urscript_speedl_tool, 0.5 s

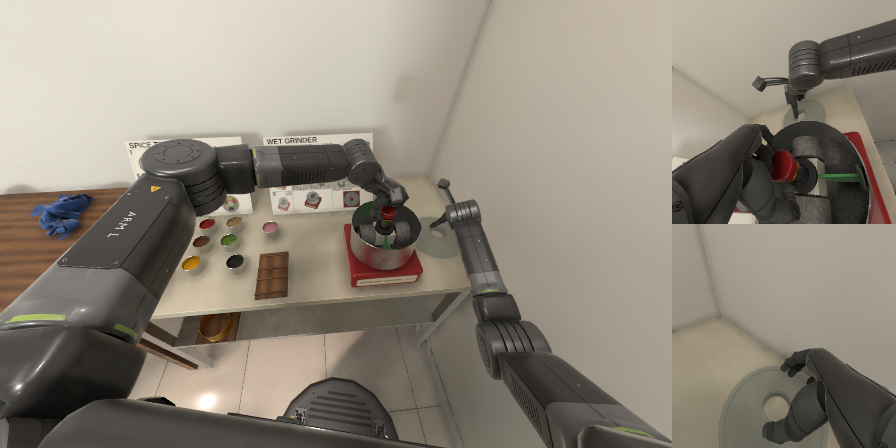R 379 574 545, -19 89 42, 92 1 40, 76, tips 15 1 125, 24 92 126, 6 92 126, -10 40 66, -22 39 60. L 142 445 449, 0 100 0, -85 0 -53, 29, tips 16 -16 107, 16 -78 108, 6 -44 65, -10 -41 58, -22 -41 52. Base. Head 7 47. Camera 661, 0 73 68, 100 0 0

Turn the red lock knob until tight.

speedl(in_tool([0.000, 0.000, 0.000, 0.00, 0.00, 0.00]), a=5) # right
rq_move(54) # right
set_thumb([0.000, 0.000, 0.000]) # right
set_index([0.000, 0.000, 0.000]) # right
set_middle([0.000, 0.000, 0.000]) # right
set_ring([0.000, 0.000, 0.000]) # right
set_little([0.000, 0.000, 0.000]) # right
speedl(in_tool([0.000, 0.002, 0.000, -0.01, 0.01, -1.85]), a=5) # left
rq_move(178) # left
set_thumb([0.000, 0.000, 0.000]) # left
set_index([0.000, 0.000, 0.000]) # left
set_middle([0.000, 0.002, 0.011]) # left
set_ring([0.000, 0.001, 0.007]) # left
set_little([0.001, 0.001, 0.008]) # left
set_base([0.000, 0.000, 0.000])
set_head([0.00, 0.00])
